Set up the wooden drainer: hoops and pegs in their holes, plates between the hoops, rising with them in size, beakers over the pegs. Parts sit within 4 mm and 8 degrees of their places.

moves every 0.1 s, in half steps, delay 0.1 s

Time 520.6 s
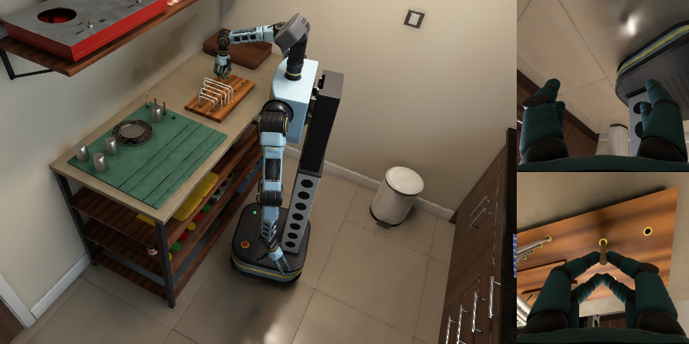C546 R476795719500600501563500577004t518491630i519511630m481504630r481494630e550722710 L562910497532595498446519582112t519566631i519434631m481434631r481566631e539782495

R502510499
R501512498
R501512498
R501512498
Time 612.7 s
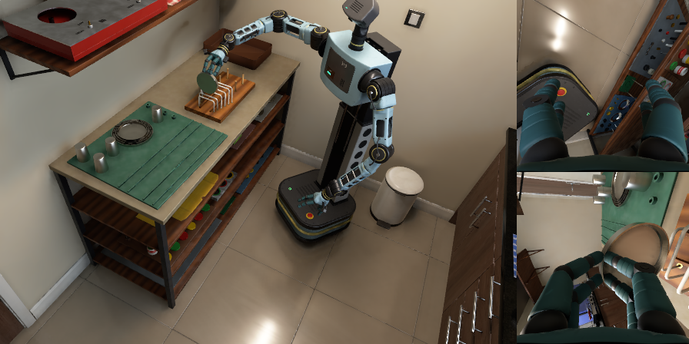C546 R461761668459534415514594530000t519494630i519507630m481508631r481494630e548726753 L601896576452587511412452497112t519566631i519434631m481434631r481566631e665781568

L389434469499490530500
L391430470499490530500
L392426471499490530500
L393422473499490530500
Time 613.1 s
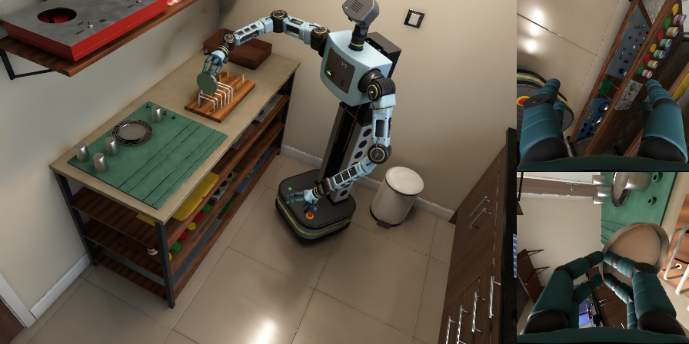C546 R461761668459534415514594530000t519494630i519507630m481508631r481494630e548726753 L580883571436576507423437491112t519566631i519434631m481434631r481566631e662780567

L395418474499490530500
L399414476501490531500
L400410479501492531500
Rt499511495i501475484m501482491r501520488 L404408480503492532500
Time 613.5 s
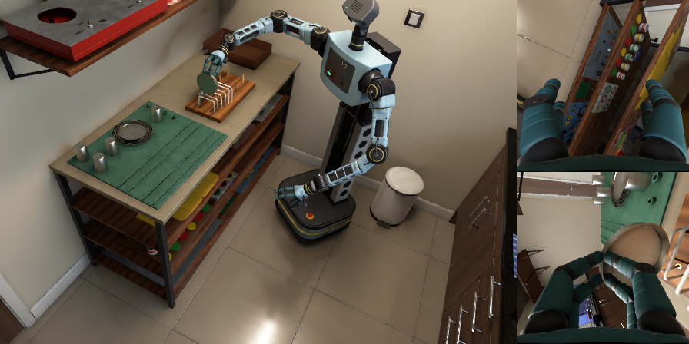C546 R461761668459534415514594530000t519494630i519507630m481508631r481494630e548726753 L562869567424564504436425487112t519566631i519434631m481434631r481566631e659780566

L405404483503492532500
L409402487503492532500
L410398490503494532500
L415396494506494531500e474498495
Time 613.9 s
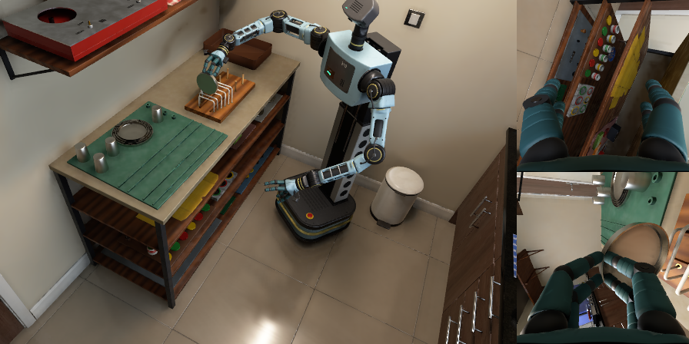C546 R461761668459534415515594530000t518494630i519507630m481508631r481494630e548726753 L548855565414552502449416484112t519566631i519434631m481434631r481566631e655780565

L416392497507496532500e471498496
L420392501507496532500e470498497
L422390508507496532500
L424390512510498531500
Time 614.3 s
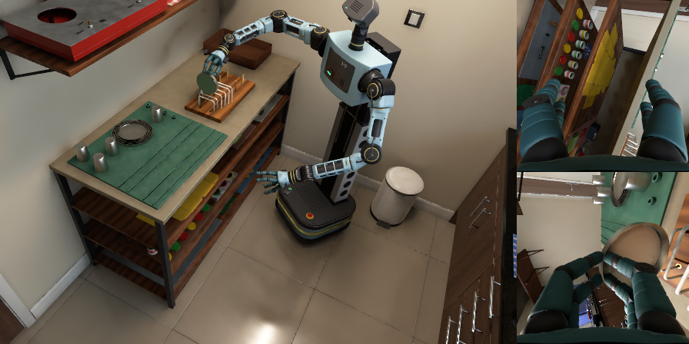C546 R461761668459534415514594530000t518494630i519507630m481508631r481494630e548726753 L533837564407536501465409479112t519566631i519434631m481434631r481566631e651780565

L425388519512498532500
L428388527513500530500
L431388535515502531500
L436388543515504529500
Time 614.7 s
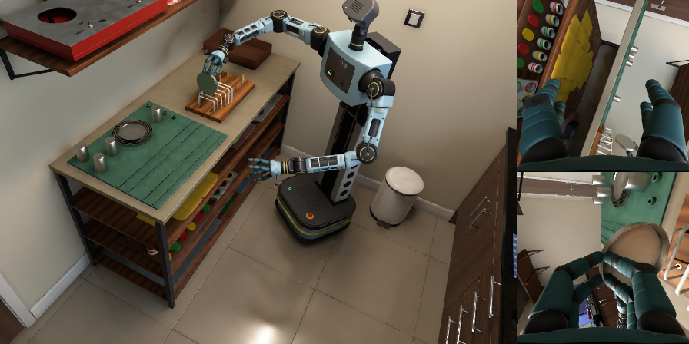C546 R461761668459534415515594530000t518494630i519507630m481508631r481494630e548726753 L519816568402517503483406472112t519566631i519434631m481434631r481566631e645780565

L439392551518506528500
L443396562519508526500
L444400574520512524500
L450408585520514523500
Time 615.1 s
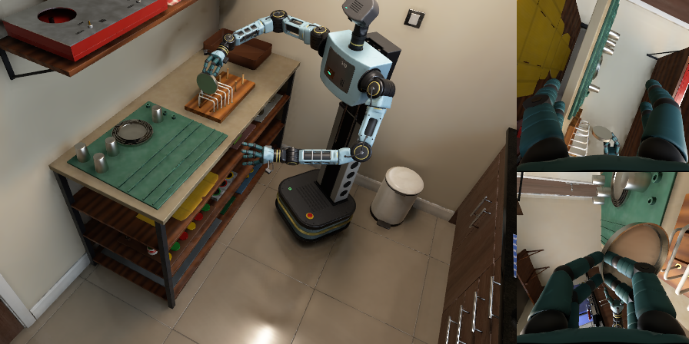C546 R461761668459534415515594530000t518494630i519507630m481508631r481494630e548726753 L509799579400502508495408462112t519566631i519434631m481434631r481566631e638779566

L455414594521516521500
L462422603521520516500
L465430610520522514500
L473440617519524511500
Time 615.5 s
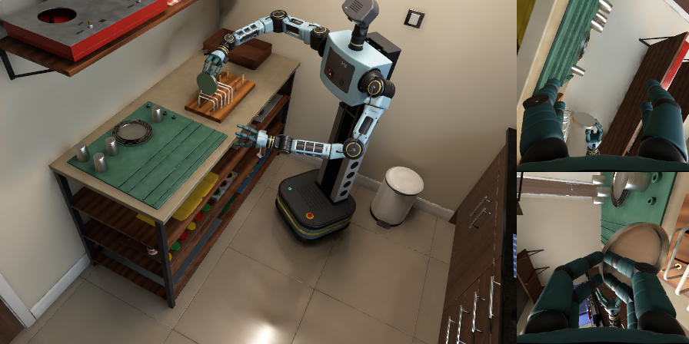C546 R461761668459534415515594530000t518494630i519507630m481508631r481494630e548726753 L502787593402491516500412452112t519566631i519434631m481434631r481566631e629777568

L477450623518526508500e447490524
L484460627515526505500e450490528
L491470630514528502500e450488528
L499478633513528500500e453486525
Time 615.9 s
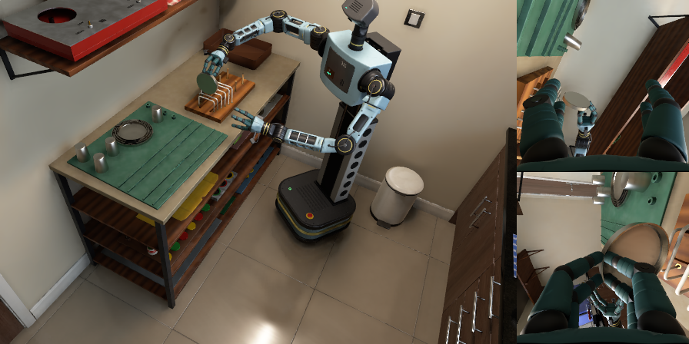C546 R461761668459534415515594530000t518494630i519507630m481508631r481494630e548726753 L498778617406485530495418443112t519566631i519434631m481434631r481566631e621776573

L505488634511530496500e453484525
L509494634507530494500
L515500632505530494500
L519508618503528493500
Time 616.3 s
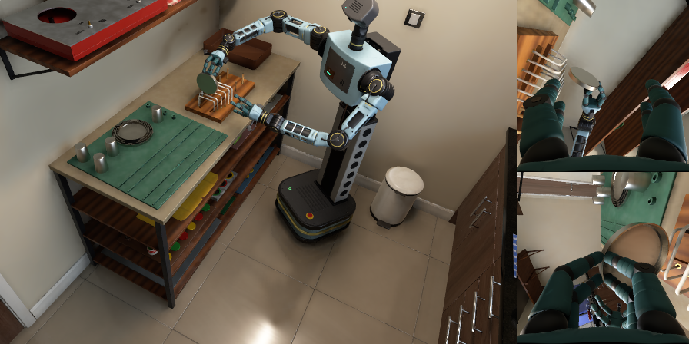C546 R461761668459534415515594530000t518494630i519507630m481508631r481494630e548726753 L499777637411485542485421440112t519566631i519434631m481434631r481566631e614774578

L522510602501524494500
L523514590499522493500
L523514579498520495500
L517512554498514495500
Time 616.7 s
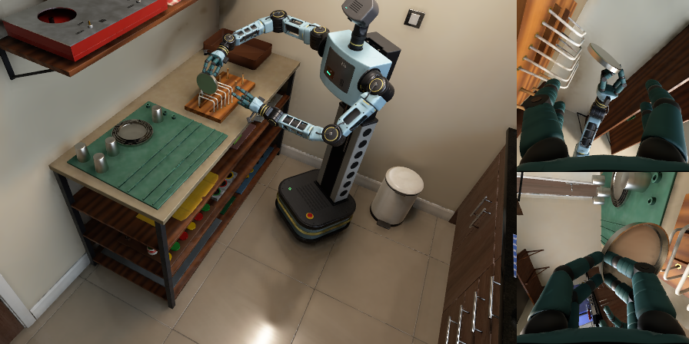C546 R461761668459534415515594530000t518494630i519507630m481508631r481494630e548726753 L502780656418488555473422443112t519566631i519434631m481434631r481566631e609772582

hold
hold
hold
hold
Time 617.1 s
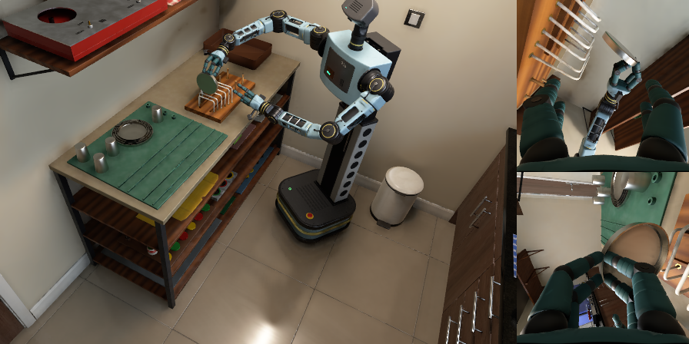C546 R461761668459534415514594530000t518494630i519507630m481508631r481494630e548726753 L503781659419490558470423444112t519566631i519434631m481434631r481566631e608771582

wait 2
R505496498 L504496500
R507496499 L506494501
hold
R504496500
hold
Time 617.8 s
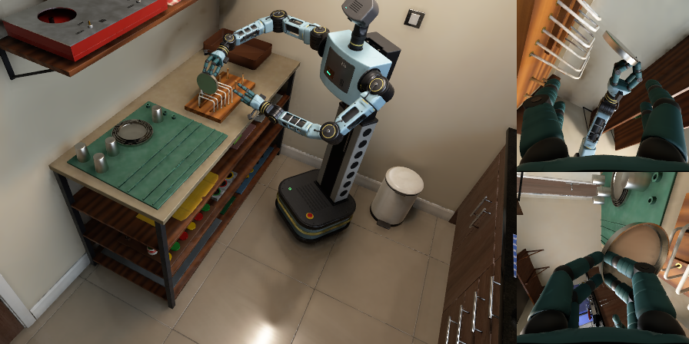C546 R461761668459534415515594530000t518494630i519507630m481508631r481494630e548726753 L504780660419490558470423444112t519566631i519434631m481434631r481566631e609771582

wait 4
R503498497
R503504497498500499500
R502508495
R501510494497500501500
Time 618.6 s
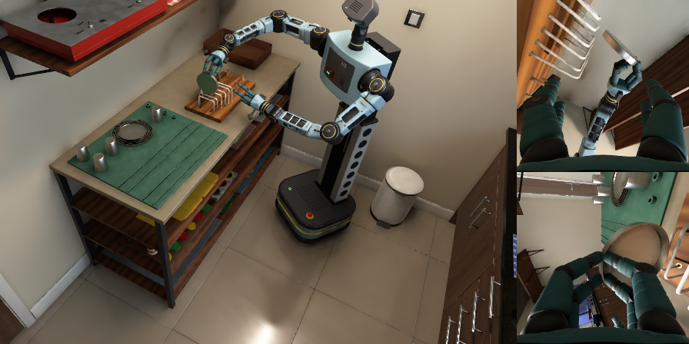C546 R461762668459533415515594530000t518494630i519507630m481508631r481494630e548726753 L504780660419490558470423444112t519566631i519434631m481434631r481566631e609771582

R501510494497500501500
R501510494497498501500
R502508495
R502508496498500499500
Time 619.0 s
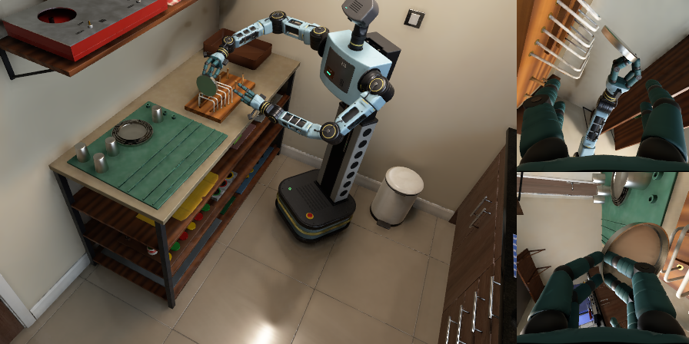C546 R460764667460532414514595529000t518494630i519507630m481508631r481494630e547727752 L504780660419490558470423444112t519566631i519434631m481434631r481566631e609771582

R503506499e495498496
R503508499
R503506499
R503506499
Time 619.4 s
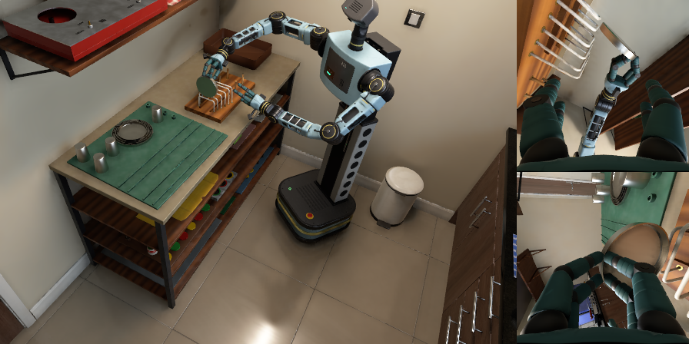C546 R460766667460532414515595528000t518494630i519507630m481508631r481494630e547727751 L504780660419490558470423444112t519566631i519434631m481434631r481566631e609772582

R503504499
hold
R504498500
R505498502
R506498505
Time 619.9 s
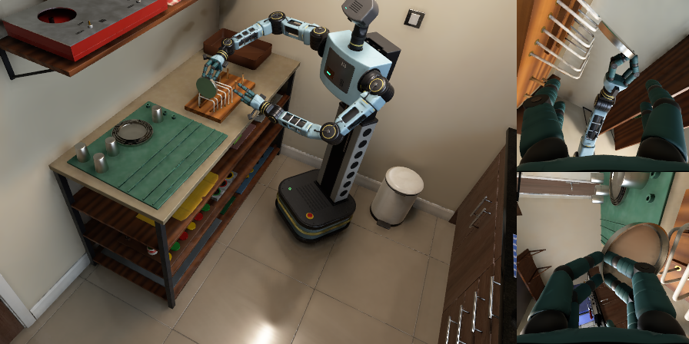C546 R460766667460532414515595528000t518494630i519507630m481508631r481494630e547728751 L504780660419490558470423444112t519566631i519434631m481434631r481566631e609772582

R506498505
R506498505
R506496505
R506496505
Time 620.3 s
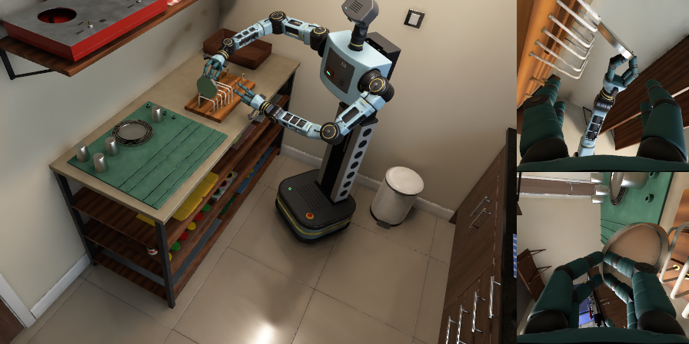C546 R461766668460532414515595528000t518494630i519507630m481508631r481494630e547727752 L504780660419490558470423444112t519566631i519434631m481434631r481566631e609772582

hold
R504500502
R504502500
R503504499
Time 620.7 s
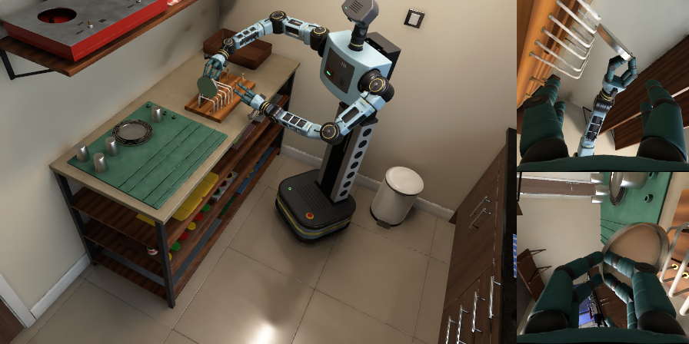C546 R461767669460532414515595528000t518494630i519507630m481508631r481494630e548727752 L504780660419490558470423444112t519566631i519434631m481434631r481566631e609772582

R503506499
R503506499
R504508500
R504508500
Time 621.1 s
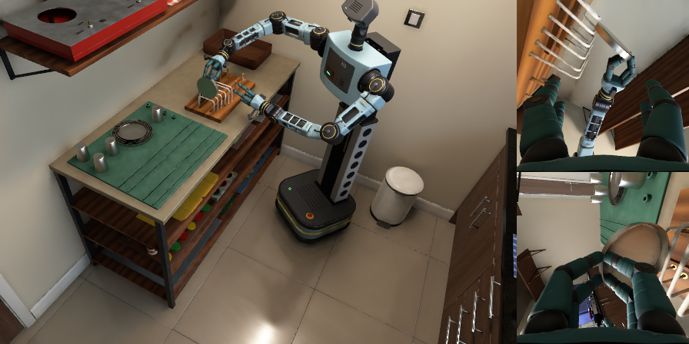C546 R461768669460532414515595528000t518494630i519507630m481508631r481494630e547728752 L504780660419490558470423444112t519566631i519434631m481434631r481566631e609772582

R504508500m500483492r500520489
R503506499
hold
hold
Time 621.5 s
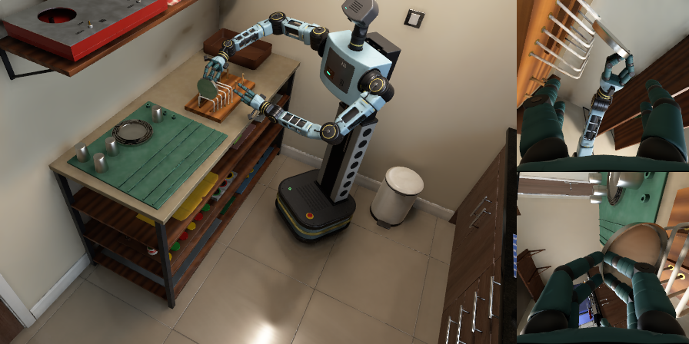C546 R461770669460532414515595528000t518494630i519507630m481508631r481494630e547729752 L504780660419490558470423444112t519566631i519434631m481434631r481566631e609772582

hold
hold
hold
R505506498
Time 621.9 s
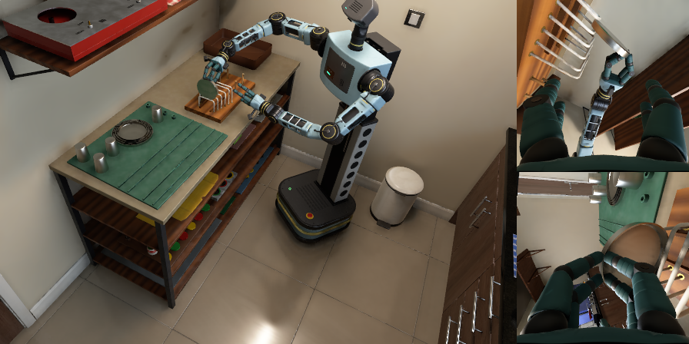C546 R461770669460532414515595528000t518494630i519507630m481508631r481494630e547729752 L504780660419490558470423444112t519566631i519434631m481434631r481566631e609772582

R505518498
R503532499
R503540499
R503548499
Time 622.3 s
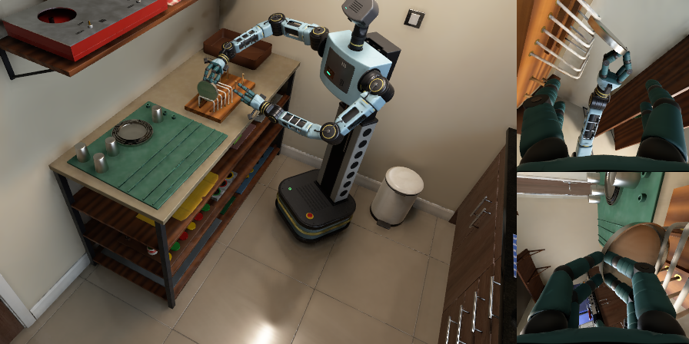C546 R461774668460532414515595528000t518494630i519507630m481508631r481494630e547730751 L504780660419490558470423444112t519566631i519434631m481434631r481566631e609772582

R504548500
R504542500
R504530500
R503518499
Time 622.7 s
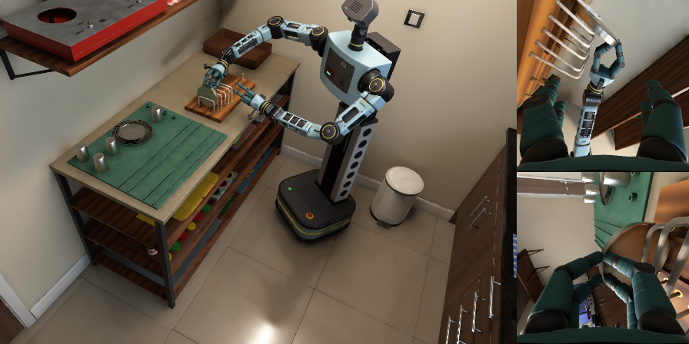C546 R461782669460532414515595528000t518494630i519507630m481508631r481494630e546734749 L504780660419490558470423444112t519566631i519434631m481434631r481566631e609772582

R503510499
hold
hold
Rt500510496
hold
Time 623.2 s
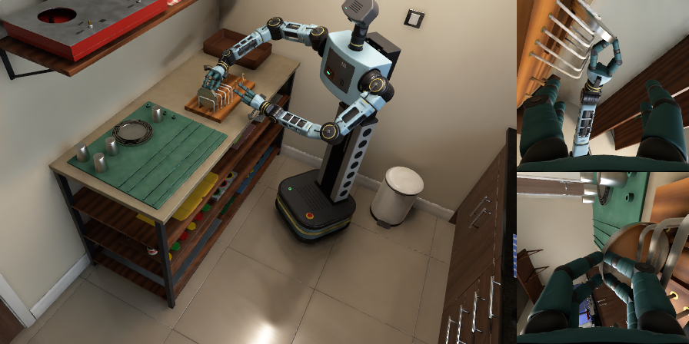C546 R461783668460531414515595528000t519494631i519507630m481508631r481494630e546734749 L504780660419490558470423444112t519566631i519434631m481434631r481566631e609772582

hold
R503502499t500506498i500487493m500491496r500510495
Rt499500500i500501500m500501500r500501500
Rt500498500i500502500m500502500r500498500
Rt500496500i500504500m500504500r500496500
R503500499t500493500i500507500m500506500r500494500
Rt500493500r500493500
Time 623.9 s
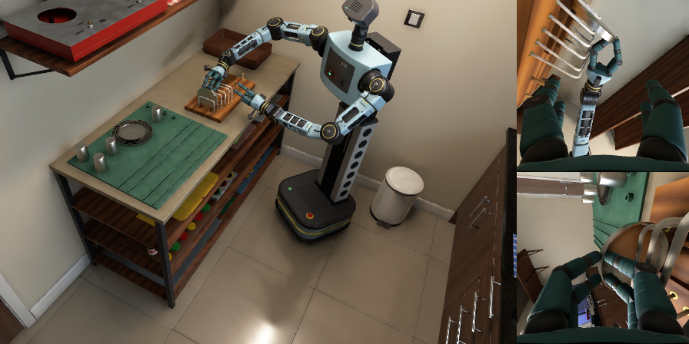C546 R461783668460532414515595528005t519489631i519510631m481511631r481489631e546735748 L504780660419490558470423444112t519566631i519434631m481434631r481566631e609772582

Rr500494500
Rt500499500r500498500
hold
hold
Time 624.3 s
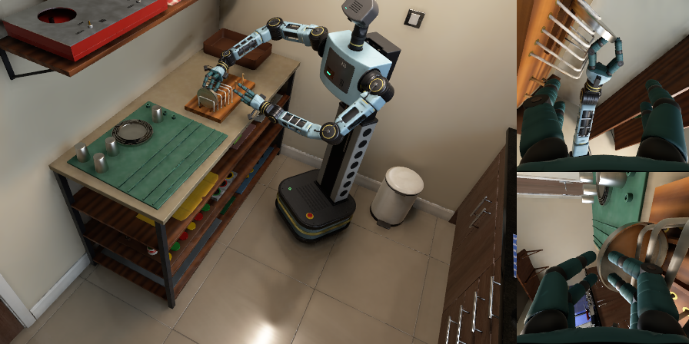C546 R461783668460532414515595528015t519484631i519516631m481516631r481484631e546734749 L504780660419490558470423444112t519566631i519434631m481434631r481566631e609772582

hold
R503496499
hold
R503494499
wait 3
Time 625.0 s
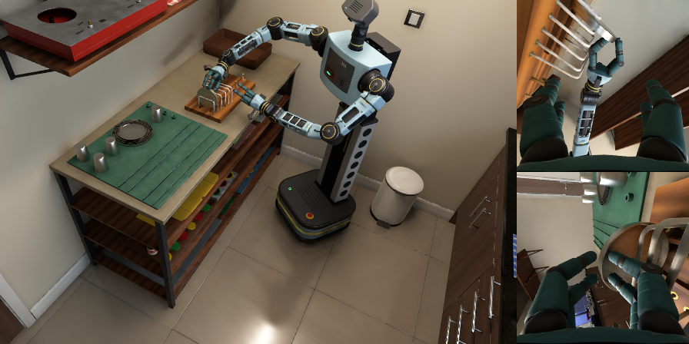C546 R461783668460532414515595528015t519484631i519516631m481516631r481484631e546734749 L504780660419490558470423444112t519566631i519434631m481434631r481566631e609772582

R504498502502500501500
R505498502504500500500
R506496505505500498500
R506496505508500497500
R505496504509500495500
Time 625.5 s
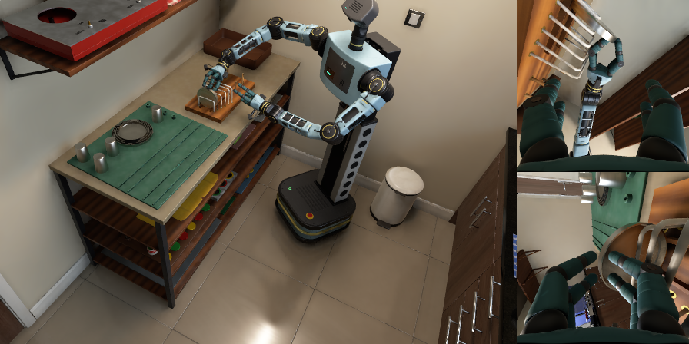C546 R461783669460534415516594531015t519484631i519516631m481516631r481484631e546733749 L504780660419490558470423444112t519566631i519434631m481434631r481566631e609772582

R505498504509500495500
R506496505511500496500
R507496508513500495500
R508494510513500495500
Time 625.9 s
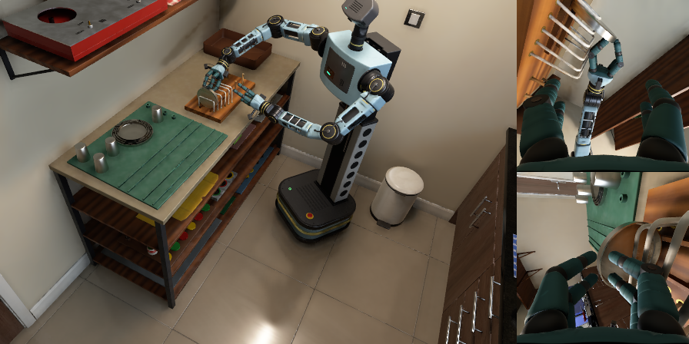C546 R462783670461539417518592535015t519484631i519516631m481516631r481484631e546731750 L504780660419490558470423444112t519566631i519434631m481434631r481566631e609772582

R510492516511500494500
R515476525509500495500
R520456533
R519438535
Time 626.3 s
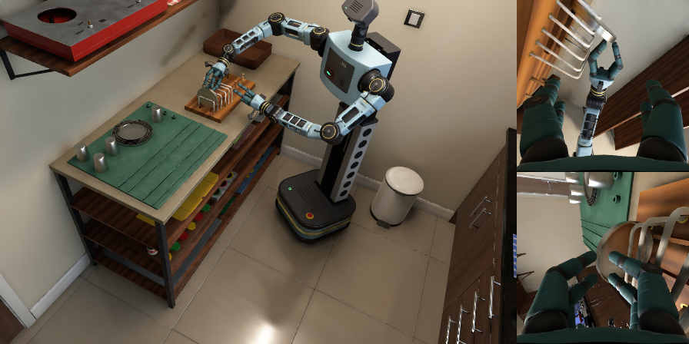C546 R463781673462546419521589541015t519484631i519516631m481516631r481484631e548728753 L504780660419490558470423444112t519566631i519434631m481434631r481566631e609772582

R518432532
R512446521
hold
hold
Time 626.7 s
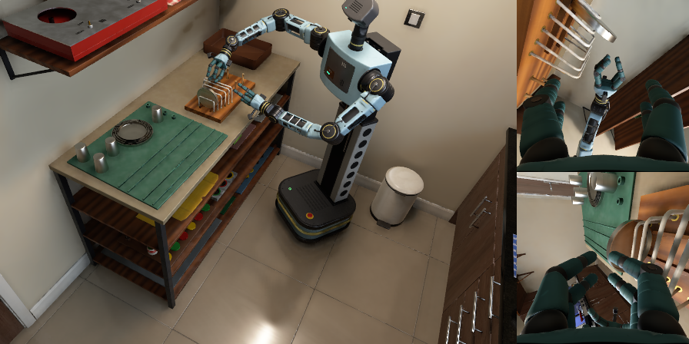C546 R466771678462546420521589541015t519484631i519516631m481516631r481484631e552725757 L504780660419490558470423444112t519566631i519434631m481434631r481566631e609772582

hold
hold
hold
R504474500t500494500i500506500m500506500r500494500 L526486472503496512500
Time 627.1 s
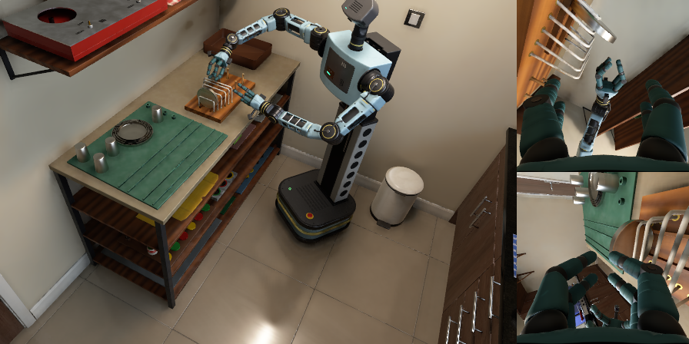C546 R466771678462546420521589541015t519484631i519516631m481516631r481484631e552725757 L504780660419490558470423444112t519566631i519434631m481434631r481566631e609772582

R504450500t500482500i500518500m500518500r500482500 L548474443504494524500
R503424497t500472500i500529500m500529500r500471500 L569460417507490532500
R503412497t500475500i500526500m500526499r500474500 L577448408510488535500
R503420499m500517499 L580440407515486535500
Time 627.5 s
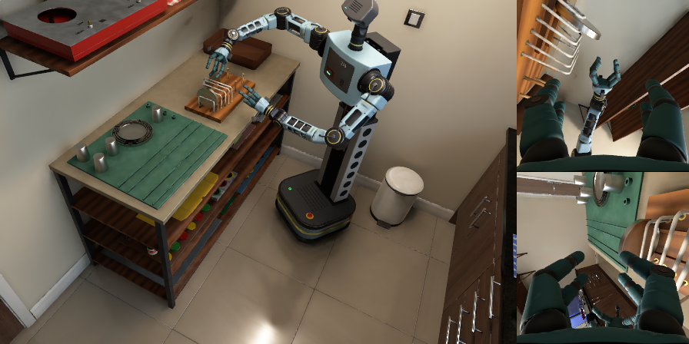C546 R466761678462546420521589541065t519458632i519540631m481540632r481460632e554723758 L512775648419476554484421441112t519566631i519434631m481434631r481566631e617774573

R504440500 L578434406517486534500e572508447
R503464499 L575432407520484533500e571506455
L574430406523484532500
L574428406523482532500
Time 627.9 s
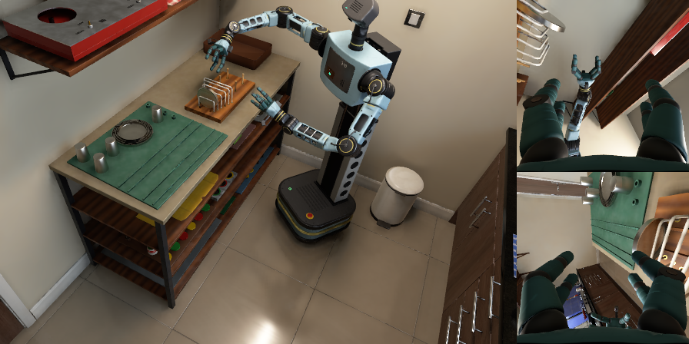C546 R466753678462546420521589541079t519452631i519547631m481547631r481453631e554722759 L525762631421455541505428431112t519566631i519434631m481434631r481566631e629775565

L574428406523482530500
L574428406523482530500
L574428406523482530500
L574428406524482529500
